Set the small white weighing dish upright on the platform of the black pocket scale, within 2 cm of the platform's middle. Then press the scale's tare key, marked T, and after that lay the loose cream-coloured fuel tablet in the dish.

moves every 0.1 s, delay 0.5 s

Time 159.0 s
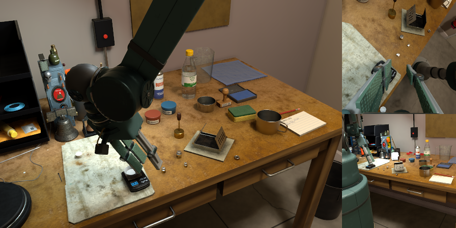C532 R481642414540589519585471456050e541457363

hold
R500504500499501499500
R500507500
R500508500
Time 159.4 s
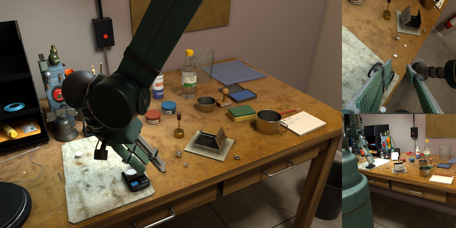C532 R483643414544587520583469453050e537459363

R500507500
R499507500
R500505500
hold
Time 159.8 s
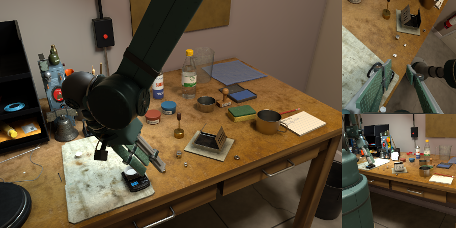C532 R483644414545587519582468453050e537460363

hold
hold
R500497500
R498492501
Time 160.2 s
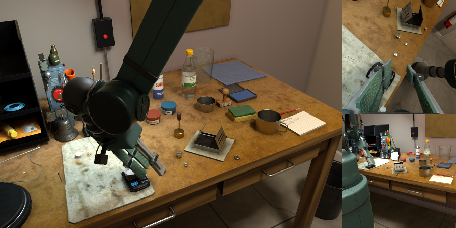C532 R483647414545587519582468452050e534462364

R492486504500499500500
R485485508499498501500
R475491513498498504500
R467498518497497506496
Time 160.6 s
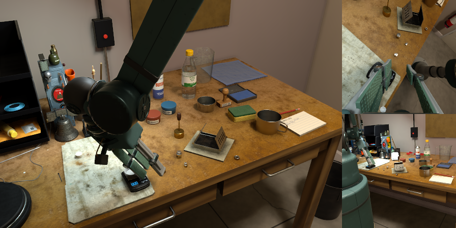C532 R483647414545587519582468452050e535462364

R460502521495494508500
R456503523494493510494
R455503524494493512500
R455503524494493514500
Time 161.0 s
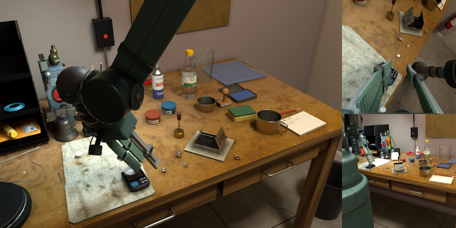C532 R478641417543588519583469454050e537460364

R455503524494492514500
R455504524494492514495
R455505523494493514500
R456506524495494513500
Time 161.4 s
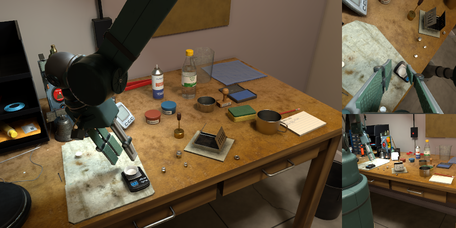C532 R460642426532594513589474463047e535463369

R461508521496495510500
R469508516497496508500
R479508511499497506500
R487505507
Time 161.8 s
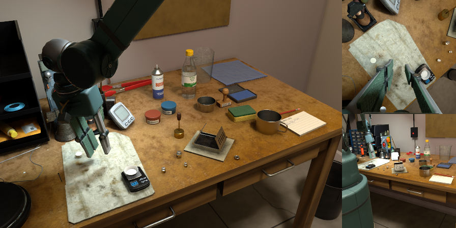C532 R440643436515599506596487475039e533467376

R494503503
R499501500500500502500
hold
R500500500
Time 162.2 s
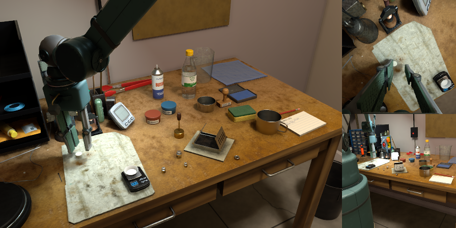C532 R424646445503600499598497483039e529475383

R499501500
R499504500
R499507500
R499511501
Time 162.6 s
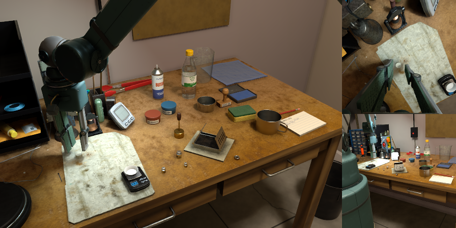C532 R422647446501600499599499483039e528477384

R499513501
R499512500
R500508500
R500504500
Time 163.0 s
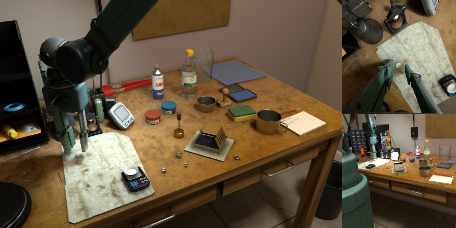C532 R422649446500600499599500483039e528477384

hold
R500500500500500500480
R500500500
hold
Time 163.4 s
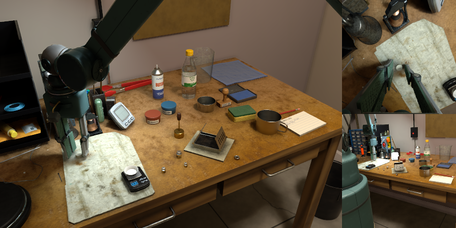C532 R421654446500600499599500483039e525480385

hold
hold
hold
hold
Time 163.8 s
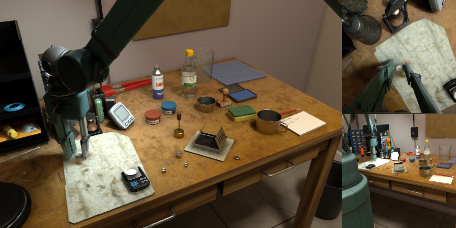C532 R421654446500600500599500483039e525481386

hold
R501495499
R504490498
R509483494
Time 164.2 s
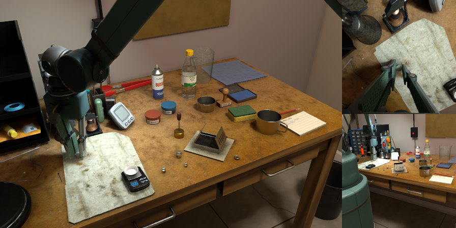C532 R421654446500600500599500483020e525481386

R515477491
R523477487500499500500
R529482483500498500500
R534489479500497500500
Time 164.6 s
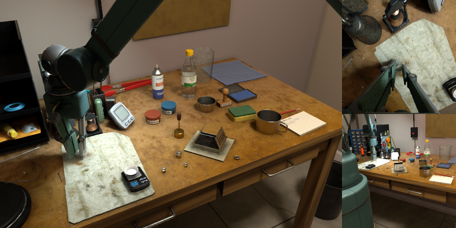C532 R422653446500600499599500483020e526480385

R539494477500497499500
R541498476500497499500
R542499475499497499500
R541501475499497498500
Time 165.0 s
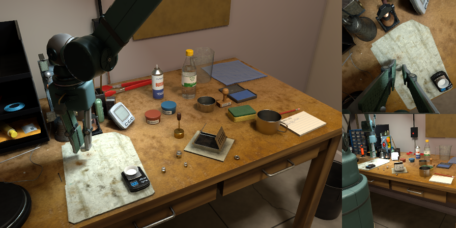C532 R430644441500600500599500484020e532471381

R540502476499497498500
R535502479
R529503483499499499500
R520503488499499498500
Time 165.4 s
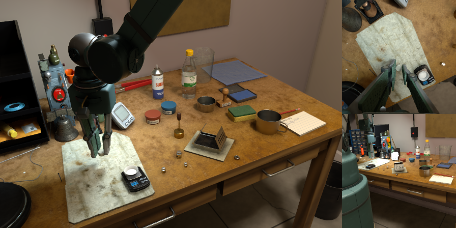C532 R447641431498600501599502489020e543460375

R512502493499499498500
R505502497
hold
hold
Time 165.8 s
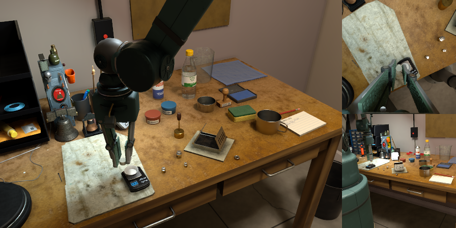C532 R464642421498600501600502493020e551453370

hold
R499504501
R498508502
R498509501
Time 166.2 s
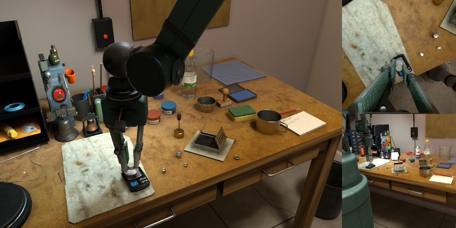C532 R469643418499600501600501494020e553451369

R500507500
R500505500
R500502500500500500511
hold
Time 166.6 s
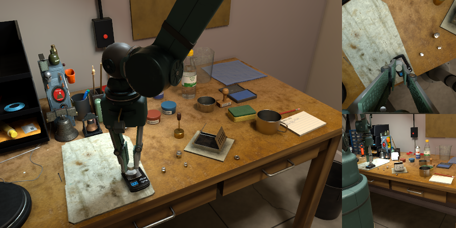C532 R468644418500600500600500494020e552451370

R500500500
hold
hold
hold
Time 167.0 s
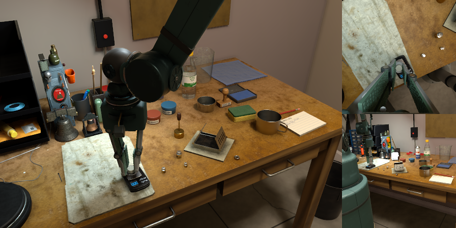C532 R468647419500600500600500494020e550453371

hold
hold
R500496500
R500490500500500500503
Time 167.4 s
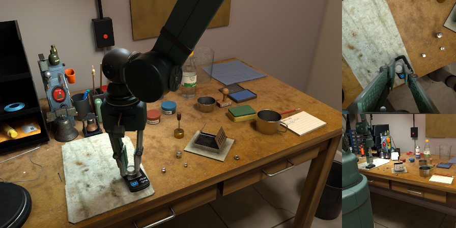C532 R468647419500600500600500494032e550453371

R500483497
R499479494500500500514
R500481486
R499486479500500500529
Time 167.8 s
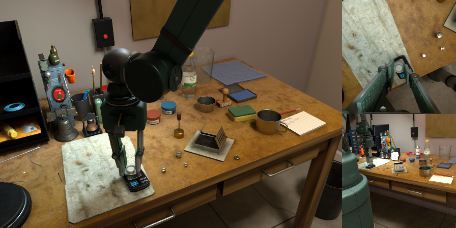C532 R468647419500600500600500494032e550453371

R498491469
R497494463500500501519
R497496463
R499496469499500500505
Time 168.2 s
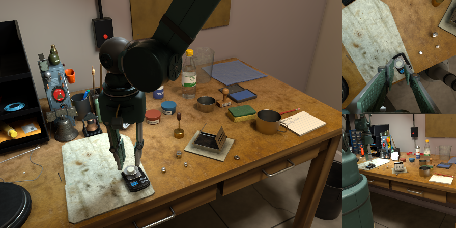C532 R468639417500600500600500494042e554450368

R499497478
R499498488
R499500495
hold
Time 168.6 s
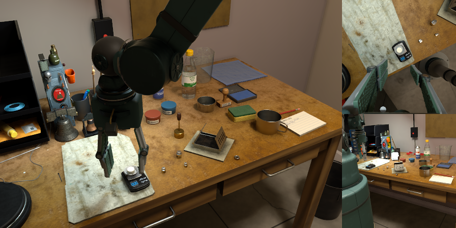C532 R467635402500600501600500494076e558446360

hold
R500500500
hold
hold
